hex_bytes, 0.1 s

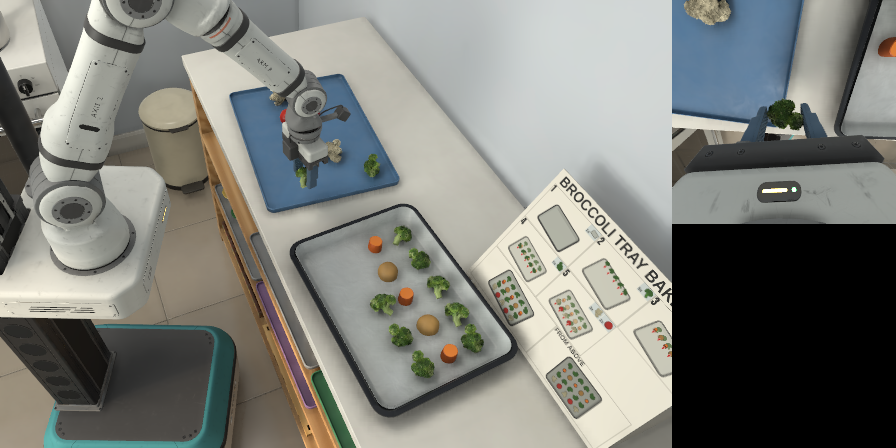R -34 927 888, 0 100 1, 54 1 -84, 47. Base. Camera 1030, 3 78 63, 100 -4 0

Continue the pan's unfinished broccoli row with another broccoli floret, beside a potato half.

7E99337FE7FC7F976E9CF800800800
